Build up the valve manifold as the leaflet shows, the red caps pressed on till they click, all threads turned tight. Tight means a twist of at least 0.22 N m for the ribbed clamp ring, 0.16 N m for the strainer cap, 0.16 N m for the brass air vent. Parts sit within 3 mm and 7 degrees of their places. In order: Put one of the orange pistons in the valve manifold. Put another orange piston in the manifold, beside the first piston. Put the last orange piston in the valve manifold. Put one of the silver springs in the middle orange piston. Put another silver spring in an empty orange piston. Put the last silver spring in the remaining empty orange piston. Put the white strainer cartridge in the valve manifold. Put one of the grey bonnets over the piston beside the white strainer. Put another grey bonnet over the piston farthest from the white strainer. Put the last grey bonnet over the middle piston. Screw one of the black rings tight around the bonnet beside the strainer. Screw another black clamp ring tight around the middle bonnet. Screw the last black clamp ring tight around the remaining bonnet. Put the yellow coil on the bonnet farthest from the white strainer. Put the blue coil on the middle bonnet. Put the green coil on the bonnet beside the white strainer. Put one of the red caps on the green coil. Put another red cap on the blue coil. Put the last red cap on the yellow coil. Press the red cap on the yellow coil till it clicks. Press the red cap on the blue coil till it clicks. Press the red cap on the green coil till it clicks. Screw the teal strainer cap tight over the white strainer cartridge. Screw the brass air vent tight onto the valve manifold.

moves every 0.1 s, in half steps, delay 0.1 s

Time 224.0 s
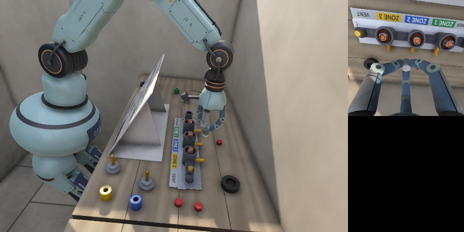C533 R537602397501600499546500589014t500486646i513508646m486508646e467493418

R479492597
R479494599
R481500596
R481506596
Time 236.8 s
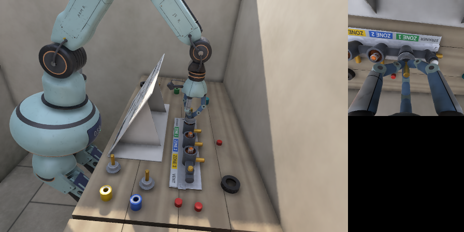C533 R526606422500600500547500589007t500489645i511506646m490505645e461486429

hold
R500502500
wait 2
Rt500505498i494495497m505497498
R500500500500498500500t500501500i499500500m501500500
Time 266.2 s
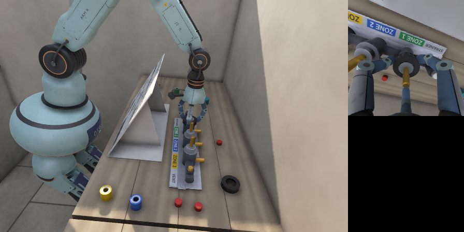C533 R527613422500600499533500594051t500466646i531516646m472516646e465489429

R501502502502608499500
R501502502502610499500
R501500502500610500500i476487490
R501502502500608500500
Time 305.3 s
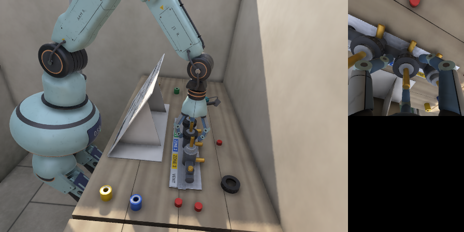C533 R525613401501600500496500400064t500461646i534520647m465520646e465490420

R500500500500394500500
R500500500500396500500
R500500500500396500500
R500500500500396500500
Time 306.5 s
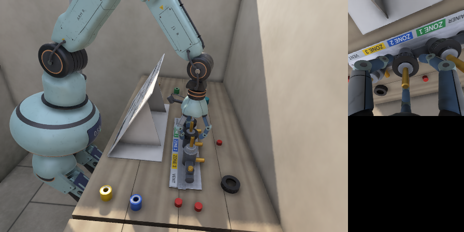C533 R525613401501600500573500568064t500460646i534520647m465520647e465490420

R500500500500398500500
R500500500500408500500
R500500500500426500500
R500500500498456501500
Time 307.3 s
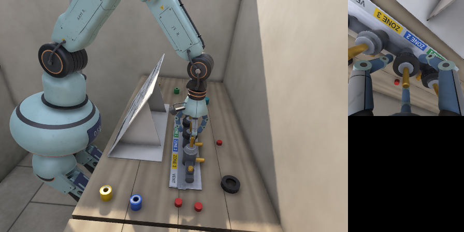C533 R525613401500600500498500600064t500460646i534520647m465520647e465490420

Rt500505500i495497500m504498500
hold
Rm504498500
Rt500504500i500499500m504498500
Rt500506499i490494497m508495498
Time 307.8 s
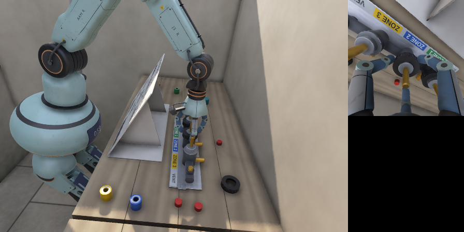C533 R525613401500600500498500600057t500464647i531519647m469518647e465490420

Rt500514496i481489493m517490494
R500500500500504500500t500520493i473484488m523486490
R500500500500526500500m523487490
R500500500500550500500m522488490
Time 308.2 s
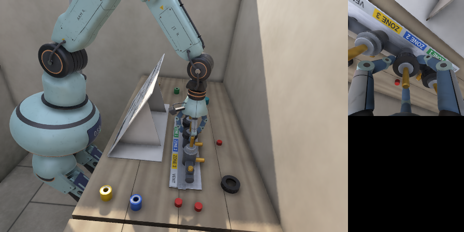C533 R525613401500600500502500600052t500466646i530517647m472516646e465490420

R500500500500576500500
R500500500500596500500
R500500500500602500500
R501500502500604500500
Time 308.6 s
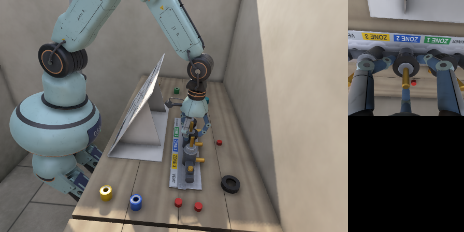C533 R525614400500600500558500581051t500466646i530517646m472516646e465491420

R501500502500604500500
R501500502500606500500
R501500502500604500500
R501500502500604500500
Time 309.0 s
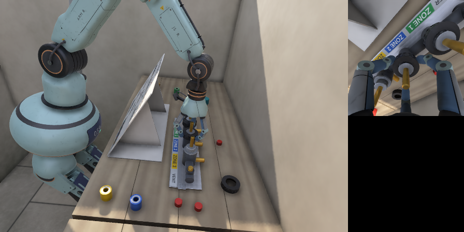C533 R525614400500600499599500517051t500466646i529517646m471516646e465491420

R501500502499604498500
R501500502499604498500
R503498501502602499500
R503500501502604499500
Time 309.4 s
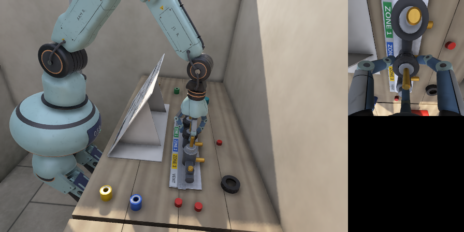C533 R525614400500600499582500443051t500466646i529517646m471516646e465491420

R503500501500604500500
R503498501500604500500i477486489m524490490
R503500501499604498500
R503500501499604498500
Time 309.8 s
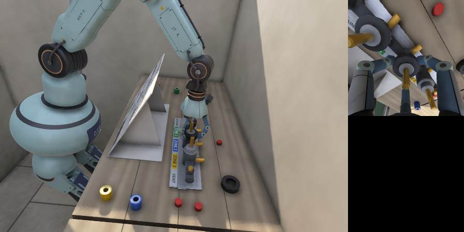C533 R525614400500600500519500402051t500466646i529517646m471516646e465491420

R503498501500604500500
R504500500500604500500
R504500500500604500500
R503498501499604498500
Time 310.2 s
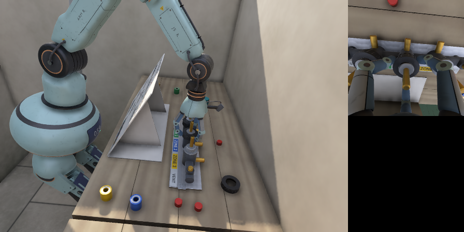C533 R525614401500600500444500417051t500467646i529518646m471517646e465491420

R502500499499604498500
R502500499500602500500
R502498499500592500500
R502498499500576500500
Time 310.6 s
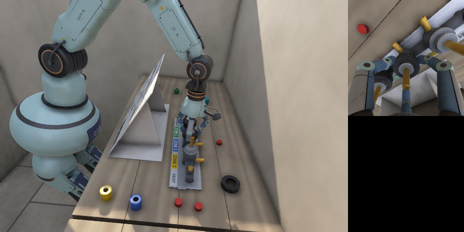C533 R525614401500600500402500478051t500467646i530518646m471517646e465491420

R502500499500544500500
hold
hold
hold
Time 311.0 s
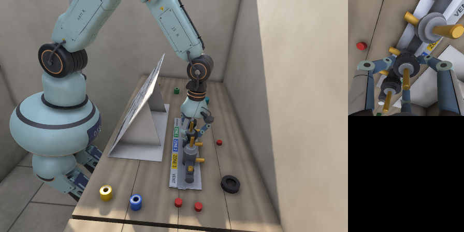C533 R525614401500600500400500505051t500467646i530518646m472517646e465491420

Rt500509497i487492496m512493496
R502498499500498500500t500499500i499500500m501500500
R502498499500496500500t500498500i502501500m498501500
R500500500500494500500t500496500i503502500m497502500
R500500500500478500500t500496500i503501500m497502500
R500500500500458500500
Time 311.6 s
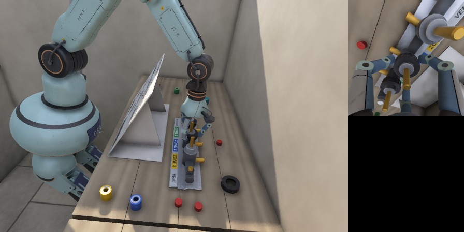C533 R525614401500600500400500501058t500464646i532520647m469519646e465491420

R500500500500430500500
R500500500500408500500t500498500i501500500m499500500
R500500500500398500500m499500500
R500500500500396500500m498500500
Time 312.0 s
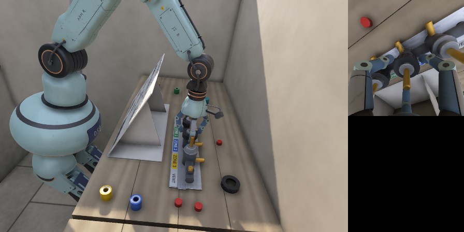C533 R526614401500600500415500447062t500461646i534520647m467520646e465491420

R500500500500394500500
R500500500500394500500
R500500500500396500500
R500500500500396500500
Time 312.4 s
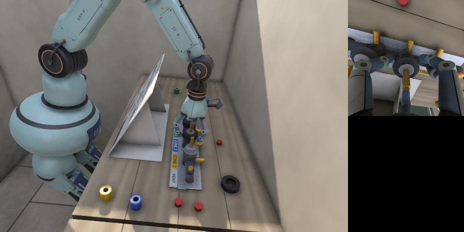C533 R526614401500600500477500403063t500461646i534520647m466520646e465491420

R499500498500396500500
R499500498500396500500
R500500500500396500500
R500500500500396500500
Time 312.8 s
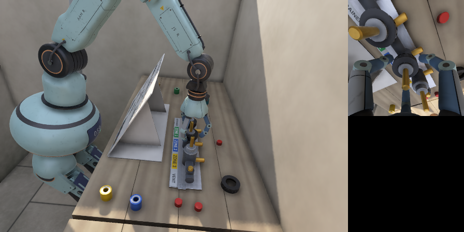C533 R525614400501600499553499415064t500461646i534520647m465520646e465491420

R500500500500396500500
R500500500500396500500
R500500500500396500500
R500500500500396500500
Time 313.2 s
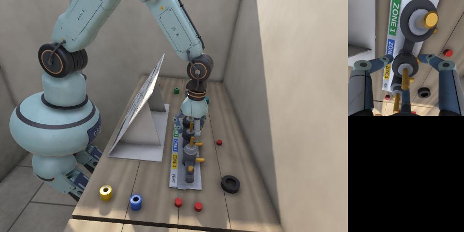C533 R525614401501600500597499476064t500461646i534520647m465520646e465491420

R500500500500394500500
R500500500500396500500
R500500500498396501500
R500500500498394501500
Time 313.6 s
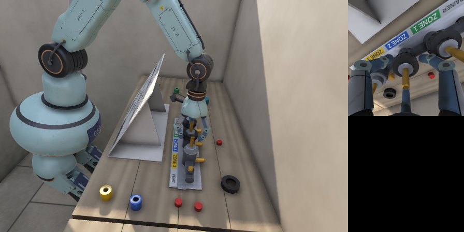C533 R525614400501600500585499552064t500461646i534520647m465520646e465491420

R501500502500396500500
R500500500500398500500
R500500500500408500500
R500500500500424500500
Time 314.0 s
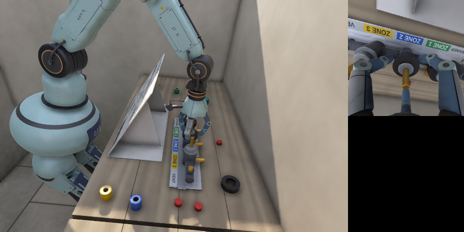C533 R526614401501600500526500597064t500461646i534520647m465520646e465491420

R500500500500456500500
hold
hold
R500500500500500500500
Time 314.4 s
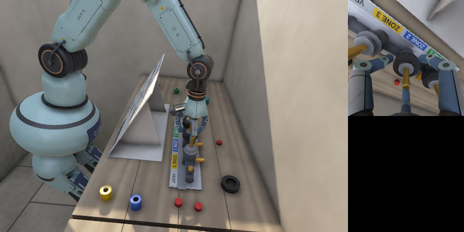C533 R526614401501600500498500600064t500461646i534520647m465520646e465491420

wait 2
Rt500504501i496497500m504498501
hold
Rt500504500i496497500m504498500
Rt500501500i499499500m501499500
Rt500508498i490494497m510494497
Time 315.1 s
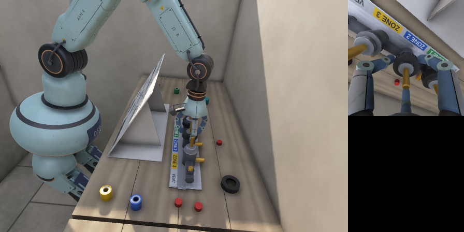C533 R525614401501600500498500600057t500464647i532518647m469518647e465491420

Rt500515495i481489493m518489493
R500500500500504500500t500520493i474485489m524486489
R500500500500526500500
R500500500500550500500
R500500500500576500500
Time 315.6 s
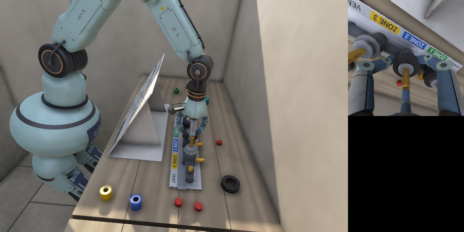C533 R525614401501600500512500599052t500466646i530517646m472516646e465491420

R500500500500594500500
R501500502500602500500m522488490
R501500502500604500500
R501500502500604500500
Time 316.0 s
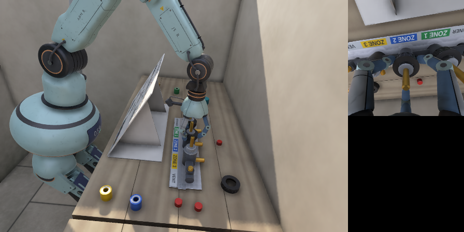C533 R525614400501600500573500569051t500466646i530517646m471516646e465491420

R501500502500604500500
R501500502500604500500
R501500502500604500500
R501500502500604500500
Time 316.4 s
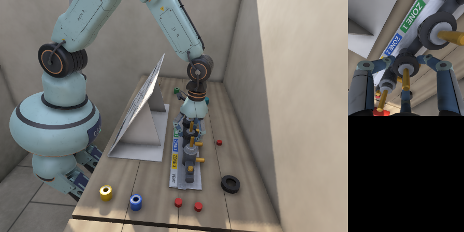C533 R525614400500600500600500498051t500466646i529517646m471516646e465491420

R501500502500604500500
R503500501500604500500
R503500501499604498500
R503500501499604498500
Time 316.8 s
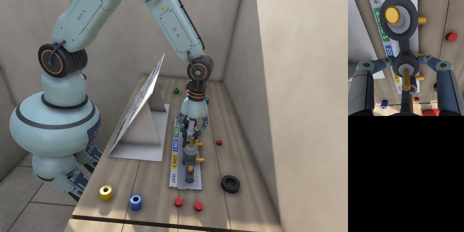C533 R525614400500600500570500428051t500466646i529517646m471516646e465491420

R503500503500604500500
R503500501500604500500
R503500501500604500500i478485490m524489490
R503500501499604498500
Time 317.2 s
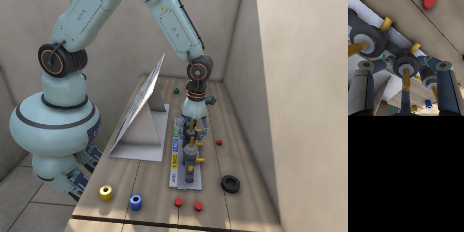C533 R525614401500600500499500400052t500466646i529518646m470516646e465491420

R503500501499604498500
R504500500500602500500
R504500500500604500500
R504500499500606500500
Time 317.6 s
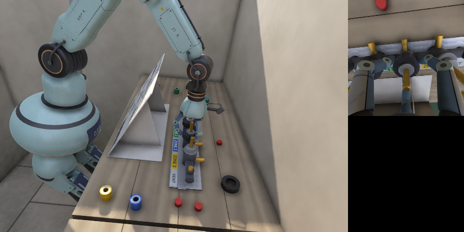C533 R525615401500600500430500429051t500467646i529518646m471517646e466491420

R502500499499604498500
R502500499499592498500
R502500499500574500500
R502498499500544500500
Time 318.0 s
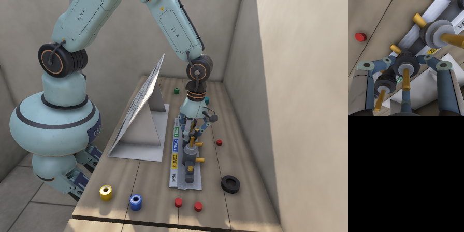C533 R525615401500600500400500492051t500467646i530517646m471517646e465491420

hold
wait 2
Rt500509497i487492495m512494496
R502500499500498500500t500500499i500500501m501500500
Rt500498500i502501500m498501500
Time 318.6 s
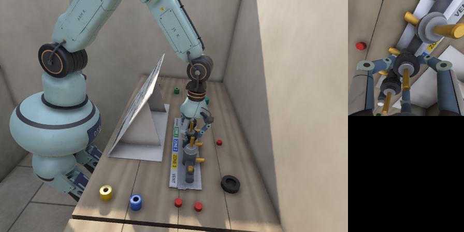C533 R525615401500600500400500505052t500467646i530518646m471517646e465491420

R501500497500494500500t500496500i503501500m497502500
R499500498500478500500i503501500m497501500
R500500500500458500500t500497500i502501500
R500500500500430500500
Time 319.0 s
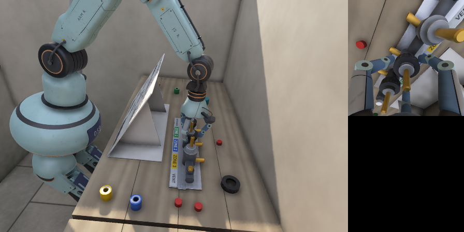C533 R525615401500600500400500497059t500463646i533519647m468519646e466491420

R500500500500408500500t500498500m499501500
R500500500500398500500i501500500
R500500500500396500500t500499501
R500500500500394500500t500499501m499500501
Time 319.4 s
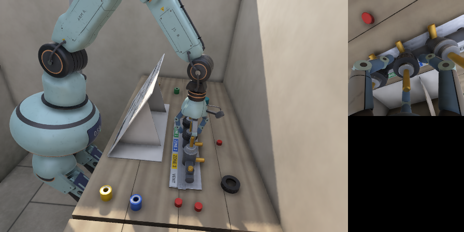C533 R526614401500600499420500440062t500461646i534520647m467520646e466491420

R500500500500394500500
R500500500500394500500
R500500500500396500500
R500500500500396500500
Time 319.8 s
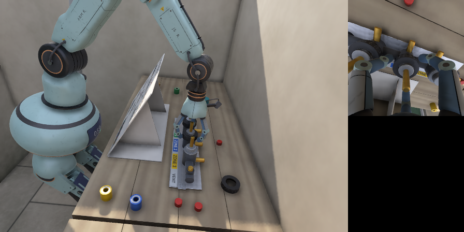C533 R526614401501600499487499401064t500460647i534520647m466520647e465491420

R500500500500396500500
R500500500500394500500
R500500500500396500500
R500500500500396500500
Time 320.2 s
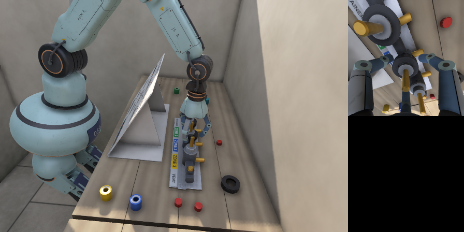C533 R525614401501600500561499421064t500460647i534520647m466520647e465491420

R500500500500396500500
R500500500500396500500
R500500500498394501500
R500500500498396501500
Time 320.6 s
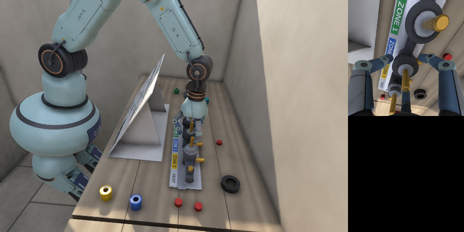C533 R525614401501600500599499486064t500460647i534520647m466520647e465491420

R500500500500396500500
R500500500500396500500
R500500500500394500500
R501500502500394500500
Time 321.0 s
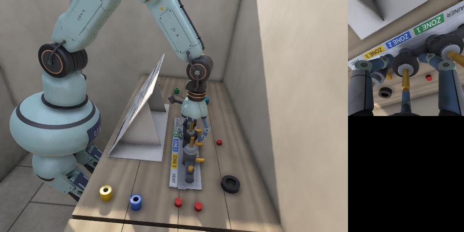C533 R525614401501600500580499560064t500460647i534520647m466520647e465491420

R500500500498398501500
R500500500498410501500
R500500500500424500500
R500500500500456500500
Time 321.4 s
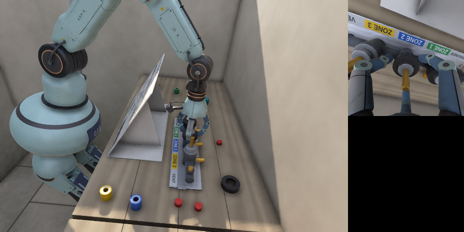C533 R525614401501600499518500598064t500460647i534520647m466520647e465491420

hold
hold
Rt500505500i495498500m505497500
hold
